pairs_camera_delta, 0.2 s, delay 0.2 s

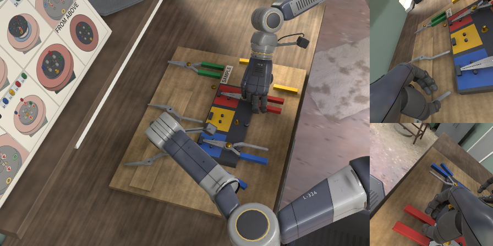R 217 -52 1386, 10 65 76, -31 74 -59, 19, tips 14 30 125, 23 64 126, 6 64 125, -10 40 66, -21 39 59. L -27 63 1305, 5 64 77, 8 77 -64, 18, tips 15 -31 125, 24 -63 125, 6 -63 125, -10 -41 66, -22 -39 59. Base. Camera 1094, -5 -64 -77

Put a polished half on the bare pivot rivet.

R: position x=-1 y=-13 z=-16 grip=-1 thumb thumb_x=+0 thumb_y=+0 thumb_z=+0 index index_x=+0 index_y=+0 index_z=+0 middle middle_x=+0 middle_y=+0 middle_z=+0 ring ring_x=+0 ring_y=+0 ring_z=+0 little little_x=+0 little_y=+0 little_z=+0 | L: position x=-1 y=+12 z=+14 grip=-1 thumb thumb_x=+0 thumb_y=+0 thumb_z=+0 index index_x=+0 index_y=+0 index_z=+0 middle middle_x=+0 middle_y=+0 middle_z=+0 ring ring_x=+0 ring_y=+0 ring_z=+0 little little_x=+0 little_y=+0 little_z=+0 | base forward=+0 left=+0 turn_left=+0.0
